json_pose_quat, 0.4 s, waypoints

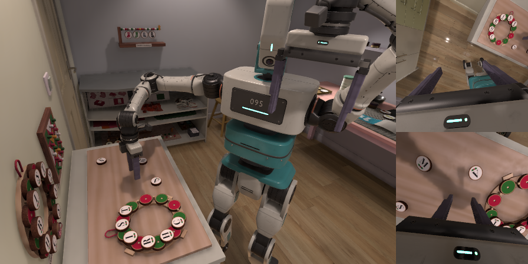R 404 -399 85, 0 0 -100, 37 93 0, 57. L 395 195 536, 0 0 -100, 0 -100 0, 128. Base. Camera 905 262 745, -72 -49 -49, -57 82 4
{"right": {"position": [0.404, -0.399, 0.085], "rotation": [0.003, 0.189, 0.982, -0.001], "gripper": 0.057}, "left": {"position": [0.395, 0.195, 0.536], "rotation": [0.001, 1.000, 0.001, 0.000], "gripper": 0.128}, "base": [0.000, 0.000, 0.000]}

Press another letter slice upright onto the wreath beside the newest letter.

{"right": {"position": [0.279, -0.493, 0.064], "rotation": [0.002, 0.394, 0.919, 0.001]}}
